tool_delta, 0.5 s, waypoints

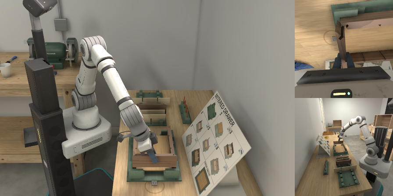R 37 769 888, 40 92 2, -2 -1 100, 15. Camera 1717, 0 48 88, 100 -1 0

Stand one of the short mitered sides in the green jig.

R503509507500500500485
